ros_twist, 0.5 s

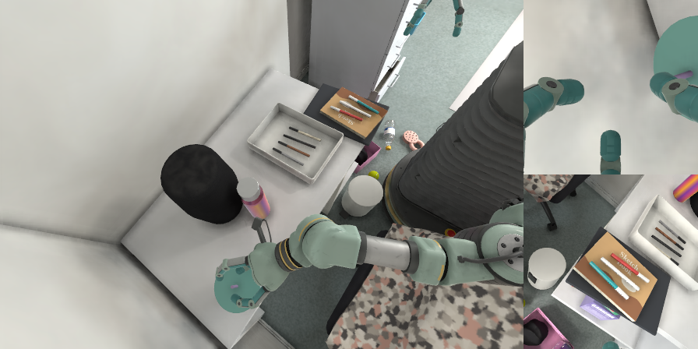R 463 -23 983, -13 80 -59, 98 19 4, 142, tips 0 -82 147, 71 41 147, -71 41 147. L 502 883 961, 47 72 -50, 15 -63 -76, 55, tips 0 42 148, 27 -16 147, -28 -16 147. Camera 387 789 1541, 34 -24 -91, -80 -59 -14

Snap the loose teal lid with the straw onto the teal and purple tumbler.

right_twist: {linear: {x: 0.000, y: 0.000, z: 0.000}, angular: {x: 0.00, y: 0.00, z: 0.00}}
right_gripper: {position: 0.142}
right_thumb: {thumb_x: 0.000, thumb_y: 0.000, thumb_z: 0.000}
right_index: {index_x: 0.000, index_y: 0.000, index_z: 0.000}
right_middle: {middle_x: 0.000, middle_y: 0.000, middle_z: 0.000}
left_twist: {linear: {x: -0.050, y: -0.072, z: 0.049}, angular: {x: 0.07, y: -0.06, z: 0.00}}
left_gripper: {position: 0.055}
left_thumb: {thumb_x: 0.000, thumb_y: -0.002, thumb_z: -0.001}
left_index: {index_x: 0.000, index_y: 0.000, index_z: 0.000}
left_middle: {middle_x: 0.000, middle_y: 0.000, middle_z: 0.000}
